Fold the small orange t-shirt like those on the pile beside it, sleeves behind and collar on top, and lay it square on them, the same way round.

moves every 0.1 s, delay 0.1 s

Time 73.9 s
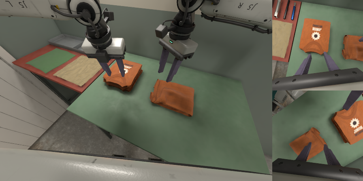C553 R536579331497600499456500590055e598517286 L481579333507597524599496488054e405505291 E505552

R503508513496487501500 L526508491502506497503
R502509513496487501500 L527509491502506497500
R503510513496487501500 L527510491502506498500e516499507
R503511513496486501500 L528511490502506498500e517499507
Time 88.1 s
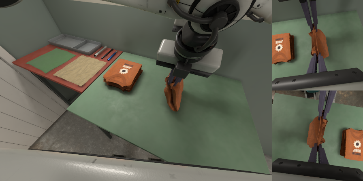C553 R551570340491598480408500540007e592519289 L538570312515593533592500460007e454497296 E505552

hold
hold
L500500500
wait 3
R499495500500501500500 L499495501
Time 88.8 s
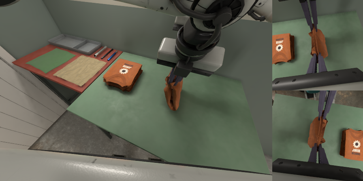C553 R551570340491597479408500540007e592518289 L538569312515593533592500460007e454497296 E505552

R499490501 L498490501500501501500
R499487501500502500500 L497487502501502501500
R498487501500503501500e497489498 L496487502501503500500e494493496
R498486502501503501500e497485497 L495486503500503500500
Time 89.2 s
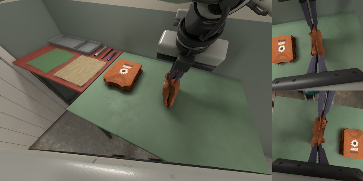C553 R550565340490597479409500542007e591517289 L537565313515593533591501458007e453496296 E505552

R498485502501503500500 L494485503500503501500
R497485502500503500500 L494485504500503501500
R497486503500504501500 L494485504500504501500
R497485504501505501500 L492486505501505501500
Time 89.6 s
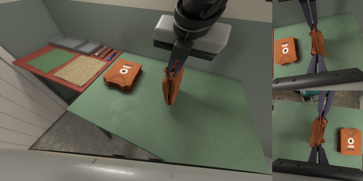C553 R549559341489597481412499547007e589512289 L535559314516593532588501453007e449493294 E505552

R496486503501505501500 L491486506501505501500
R495488503500505501500 L490488507501505501500
R495490504500506501500 L489490508501506501500
R494491505501507501500 L488492509501507502500
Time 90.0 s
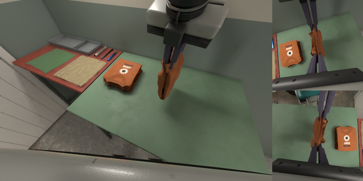C553 R547553343486597482416497554007e586509289 L530553317517593532584503447007e445493294 E505552

R494492506502508502500 L487493510501508502500
R493493507502510502500 L485493512501510502500
R492494508501511502500 L483493515501511502500
R490494509502512502500 L481493518502512502500
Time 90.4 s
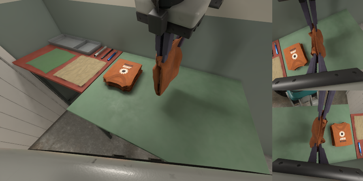C553 R544550346481597487424494565007e585508289 L524549322519593531576506435006e438494295 E505552

R490494510502513502500 L480494520502513502500
R490494510503514502500 L479495522502513502500
R488495512503515503500 L478495524503514502500
R488495512503515503500 L478495524504515503500
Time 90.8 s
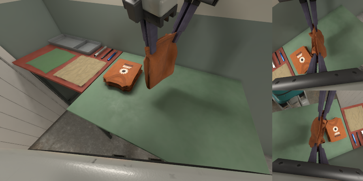C553 R540547350476597495439489578007e584507289 L515547331522593530561511422006e429498296 E505552

R487496511503515502500 L479496525504515503500
R487497510504515502500 L480498525504515502500
R487498511504515502500 L480498525504515502500
R488499511504514502500 L481499524504514502500
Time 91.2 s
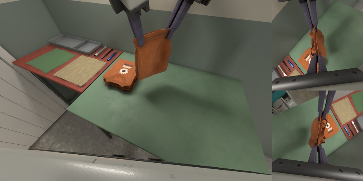C553 R534546355473596506459483590007e584506288 L506545342526592530541517410006e421502297 E505552

R487500510504513501500 L482500523504513501500
R487500510504513501500 L483500523504513501500
R486500510504513501500 L483500523504513501500
R487500509505512501500 L484500523504513501500
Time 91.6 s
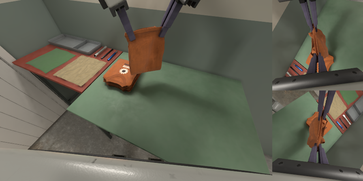C553 R528546360473595517479477595007e584505288 L498545353530591529521523405006e416507297 E505552

R487500509505512501500 L485500523505512501500
R487500510504512501500 L486500522505512501500
R486500510504512501500 L486500522505512501500
R487500509505512500500 L486500522505511500500
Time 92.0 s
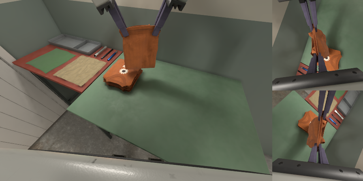C553 R522546364477593528497471596007e582504288 L491545363535589529503530405006e414511298 E505552

R488500509505511500500 L487500521505511500500
R488500509505510500500 L488500520505510500500
R488501509504510499500 L490501520505510499500
R488500509504509499500 L491501519504509499500
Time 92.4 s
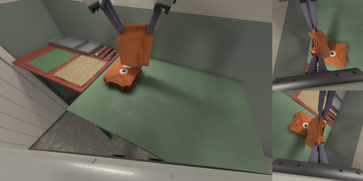C553 R516546368482591538513464592007e578502288 L485546372540587529487536408006e414514299 E505552

R489500509505508499500 L491500518505508500500
R490501508505508499500 L492500517505508500500
R491501508504508499500 L493501516505508499500
R491502509504507499500 L493502515504507499500
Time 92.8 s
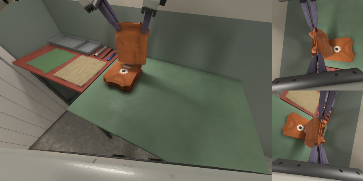C553 R511546372489588546524458587007e571500288 L482546380545585529476542413006e416516300 E505552

R492502508505506499500 L494503515504506499500
R493503507505506499500 L495503514504505498500
R493503507504505499500 L495503513504505498500
R493503507503505499500 L495503512504505499500
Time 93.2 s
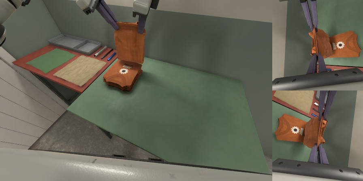C553 R508547375496585552531452582007e565500289 L479547386550582529469548418006e418518302 E505552

R495503506503505499500 L496503510504504499500
R497502503
L499500502
hold
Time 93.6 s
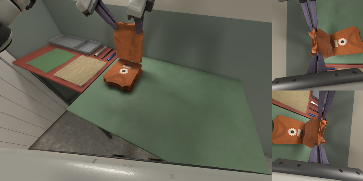C553 R506548377499583555535449578007e561501289 L478548390552580530466552422006e420520302 E505552

hold
hold
hold
hold
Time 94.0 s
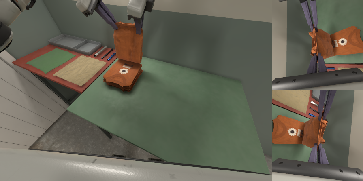C553 R506548377499583555535449578007e561501289 L478548390552580530466552422006e420520303 E505552

hold
hold
hold
hold
hold
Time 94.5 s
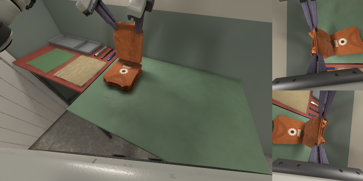C553 R506548377499583555535449578007e561501289 L478548390552580530466552422006e420520303 E505552

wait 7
R502500503501500499500 L502500502501501499500
R503500506503500498500 L503500505502501499500
R503501507503500498500 L504501507503500499500
R504501507503500499500 L504501508504500499500
R504502507504500499500 L503502508504500498500
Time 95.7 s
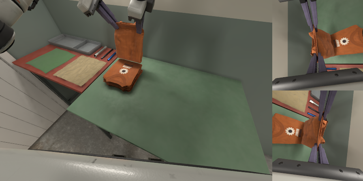C553 R507549379501582558533446577007e561501289 L479548392553578532466554423006e421520303 E505552

R504502507504500499500 L503502507503500498500
R503502506503500498500 L503502506503500499500
R503503505503501498500 L503502505503500499500
R502504505503500499500 L502504504503499499500
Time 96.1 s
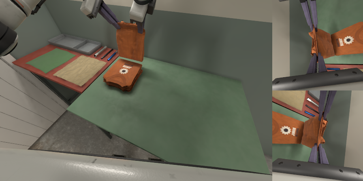C553 R509550382503579562532441574007e562501289 L480549395555576536467559426006e420522303 E505552

R502505504502500499500 L501506503503499499500
R502507502502500499500 L502507503502500499500
R501509502 L501508502501501499500
R501509501501500500500 L500509500501500499500
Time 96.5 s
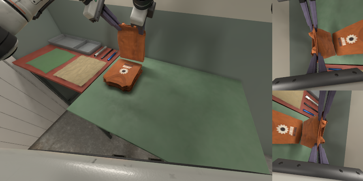C553 R509552384504576565531438572007e562502290 L481552397556573539469562428006e418525303 E505552

R499509498 L499509498
R497508493 L497509494
R496509489 L496509490
R494509486 L494509486
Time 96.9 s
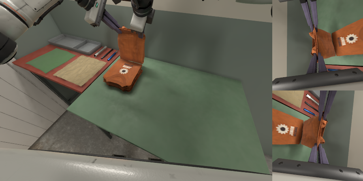C553 R509556383504576565531437571007e563503290 L481556395556573540469563429006e415527302 E505552

R493510484 L493510484e477504489
R493510483 L492511483
R493510483e500494498 L493510483
R493511484 L493511483
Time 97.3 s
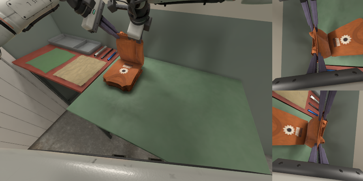C553 R506560376504576565531437571007e565501289 L478560389556572540469563429006e405529298 E505552

R493512484499500500500 L493512484
R494513484 L493514484499501500500
R493513484 L493513484
R493513484499500501500 L493512484499500500500
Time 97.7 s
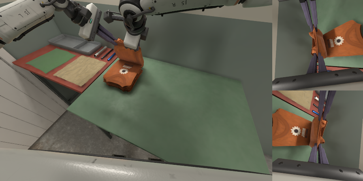C553 R503566369504576565531437571007e565500289 L475566381556573539469563429006e397532293 E505552

R493513484 L493513484499500501500
R493514484498500500500 L493514485
R493515485 L493514485499500500500
R493515486499500501500 L493515485498500500500
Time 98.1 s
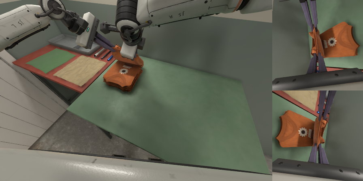C553 R500572362504577564531439572007e564501289 L472572374556573539468562428006e391535288 E505552

R494514486499500501500 L494515486
R494514486 L495514487499501501500
R494513486499500500500 L494513487498500501500
R495512487498500501500 L494512487
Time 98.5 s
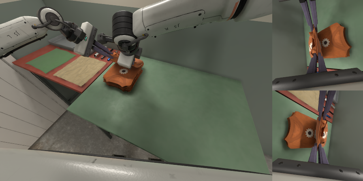C553 R497578356503578563532440573007e562502289 L469578368555574537468560427006e386537284 E505552

R495512488 L495512488499500501500
R495511489 L495512489499501501500
R496511490499501500500 L495510490
R496510491 L496509491499500500500
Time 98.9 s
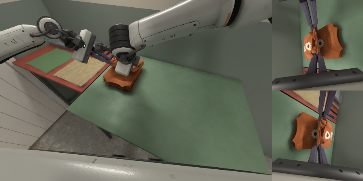C553 R495584350502579561532441574007e561503290 L466584363555576536467559426006e383539280 E505552

R496509491499500500500e496499499 L496509492498500500500
R497508492499500501500 L497508491
R496507492499500501500 L497507492499500501500
R496507492 L497507493
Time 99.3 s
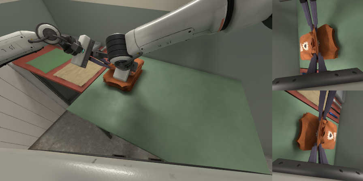C553 R493588347502580560533442575007e559503290 L465587359555576534467557425006e381540277 E505552

R497506493499500500500 L497507494
R498505494 L497506494499500500500
R498505495499500500500 L498505495
L499503497
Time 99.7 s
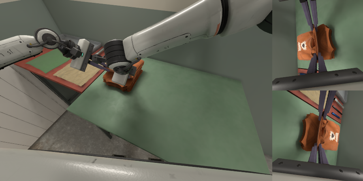C553 R492590343502580560533443575007e558504290 L464590356554577534467556424006e379540275 E505552

hold
hold
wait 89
R499501497 L499501498
R499501495 L498501495
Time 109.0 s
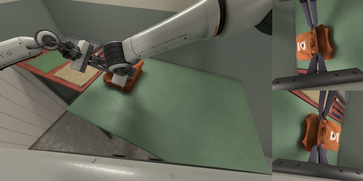C553 R492591343502581559533444576007e557505291 L463591355554577534467556424006e379540275 E505552

R498501493 L497501493
R497501493 L497501493
R497501493 L497501493
R497501494 L497501494
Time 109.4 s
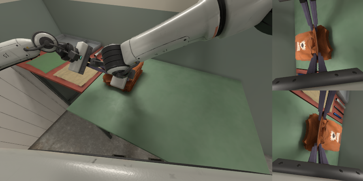C553 R491592340502581559533444576007e556504290 L462591353554577534467556424006e377540273 E505552

R498501496
hold
hold
hold
hold
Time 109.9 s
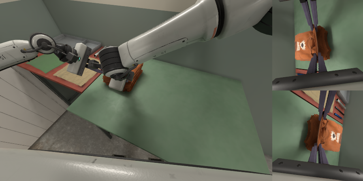C553 R490592339502581559533444576007e556504290 L462592351554577534467556424006e376540271 E505552

R500500500499500501505 L500500499499500501506
R500500499498500501515 L500500499498500501516
R499500497496500502500 L499500498496500502500
R498500496494500503500 L498500496494500503500
R498501496492500504500 L498500495492500503500
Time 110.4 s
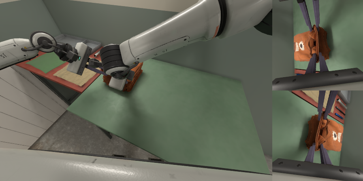C553 R490592338500583556534447577022e557505291 L461592351553579531466553422022e377540272 E505552

R497501495490500504500 L498501494490500504500
R497501493489500505500 L497502493489500505500
R497502492488500505500 L497502492488500506500
R496502491488500505500 L496502491488500506500e510493513
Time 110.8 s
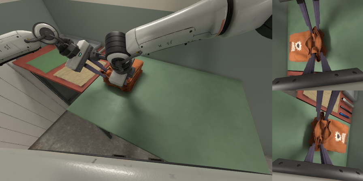C553 R489592335495590544537461584022e562507292 L460592348548586519463539416022e381539277 E505552

R495501490488500506500 L495502490488500505500e510493513
R495502489487500506500 L495501489488500505500e510495513
R496501490488500505500 L496501489488500506500e511496513
R495500489490500505500e503504501 L495500489489500505500e510496510
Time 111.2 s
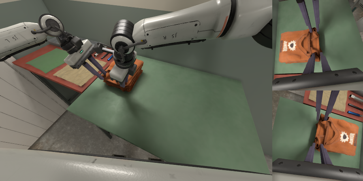C553 R487593331487596526540481590022e566512294 L458593343540592502461519410022e385536283 E505552

R495499488491500504500e504507501 L495499489491500504500
R496495490492500503500 L495496490493500503500
R496491491494500503500 L496491491494500503500
R497486492497500502500 L497485492
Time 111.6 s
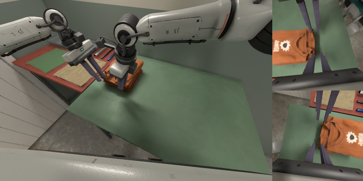C553 R485592326481597512540497591022e568515294 L456592339534593489460504408022e388534286 E505552

R498480494 L498480494
R498474497 L499474497
R499471499 L500471499499500500500
R501472501 L500472501
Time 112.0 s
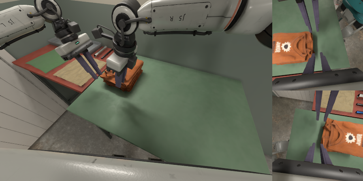C553 R483583324479597509540500591022e569511293 L455583336533593486460501408022e388531286 E505552

R501476502 L501476502
R500486501 L501486501
hold
hold
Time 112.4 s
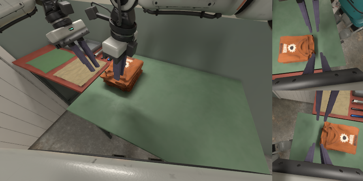C553 R484573324479597509540500591022e568507292 L455573337533593486460500408022e390528287 E505552

L500500501
hold
R501500500500500500504 L500500500
R504499499 L500500500501500500500
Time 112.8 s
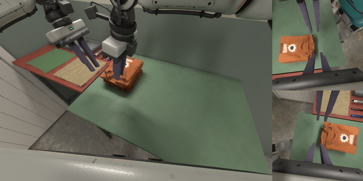C553 R484573324479597509540500591022e568507292 L455573337533593486460500408022e390528287 E505552

R508498497500500501508 L500500500503500500500
R512498499501500502500 L501500501506499499500
R516498502501500502511 L502500501508498499500
R519497504501500502500 L503500501510498499500
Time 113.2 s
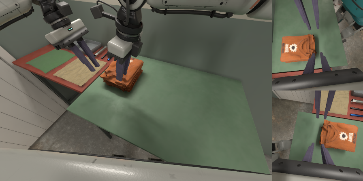C553 R488573324477597510540500591034e573507291 L456573337534594492461506408022e388528286 E505552

R520497504501500503503 L505500501512498499500
R521497505501500503500 L508500500513498498500
R523497507501500503504 L509500500513498498500
R523496508501500503500 L509502501514497499500e488499485
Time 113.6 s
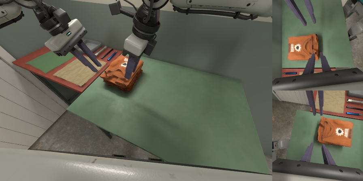C553 R497571326473596512540500591041e583508289 L458573337535593511464524410022e383529280 E505552

R523496509501500503504 L510503501515497499500
R521496509501500502500 L511505500516497498500
R520497511501500502504 L511507500516497498500
R518497512501500503500 L511508500516498498500
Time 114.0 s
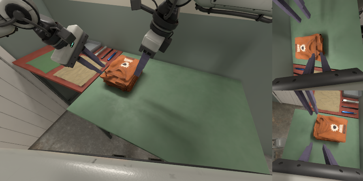C553 R507570330469594514540500592049e593511286 L463575337536587534469546417022e378530273 E505552

R516497512502500503504 L512508501516498498503
R512497513502500503500 L511509501516497498500
R508497514501500502503 L510509501516497498500
R506497513501500502500 L509509501515497498500
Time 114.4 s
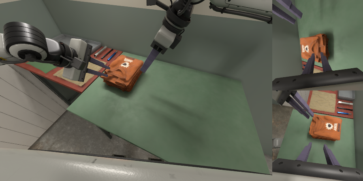C553 R513568336464592516540500592056e600513284 L468579338536574556474566430025e375533269 E505552

R505497512501500502504 L508509502514498498500
R505498510501500502500e501499499 L506509502513498499500
R503499508 L505509503512498499500
R502499505 L503507504511498499500
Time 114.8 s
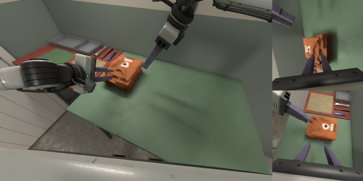C553 R515567340462591517540500592060e600514284 L471583338536560571478580444025e375539269 E505552

L502506503509498499500
L501505503507499499500
L501506503504500500500
L502508505502500500500e504518500
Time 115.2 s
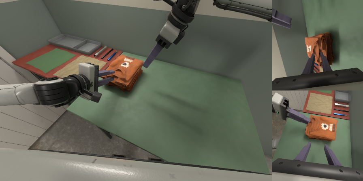C553 R516567341462591517540500592060e600514284 L472586339535551579480586454025e376544269 E505552

L503509507e504532496
L502509507e505534494
L501506506e506527495
R500500500500500501500 L501504504e504516497
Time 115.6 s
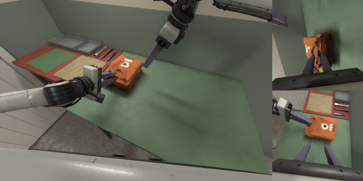C553 R516567341462591517540500592060e600514284 L474590342535550579480587454025e377555268 E505552

L501503503e503509499
hold
hold
hold
